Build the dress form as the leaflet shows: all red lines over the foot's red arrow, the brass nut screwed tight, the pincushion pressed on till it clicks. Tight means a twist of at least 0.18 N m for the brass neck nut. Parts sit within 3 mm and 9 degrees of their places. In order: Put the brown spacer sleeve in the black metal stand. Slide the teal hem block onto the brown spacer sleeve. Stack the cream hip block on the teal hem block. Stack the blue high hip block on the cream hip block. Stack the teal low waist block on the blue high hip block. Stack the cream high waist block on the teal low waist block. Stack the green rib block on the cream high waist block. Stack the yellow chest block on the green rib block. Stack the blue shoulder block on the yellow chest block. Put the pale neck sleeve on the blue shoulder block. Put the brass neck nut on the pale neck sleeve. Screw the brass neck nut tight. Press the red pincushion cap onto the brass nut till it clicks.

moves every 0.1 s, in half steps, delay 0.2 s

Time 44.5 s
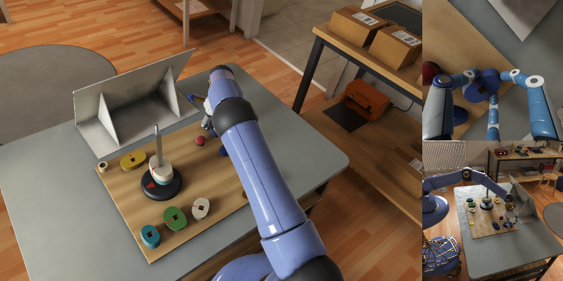C548 R513705460497597523567485573047t500466646i522512644m471520646e519617370

R469416458498494498500
R457408442498492498500
R449408429496490497500
R446410422496490499500
R444412422496490499500
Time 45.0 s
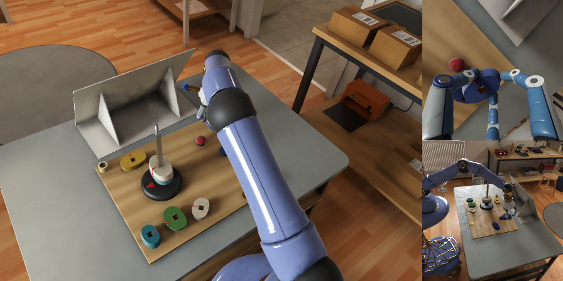C548 R507687452496597523564484575047t500466646i521512644m470519646e515603360

R446410422496490497500
R445410424494490497500
R445408424496490497500
R447406426496490497500m506490498
R447408424496490497500
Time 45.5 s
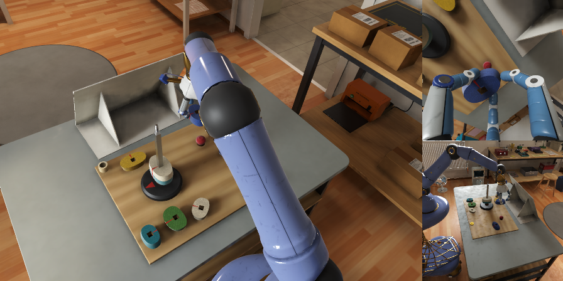C548 R495666434495598521557485581047t500466646i521512644m470519646e512586342

R443412424496490499500
R442418420496490499500
R439438415496490499500
R438462417496492497500
R450488433496494497500
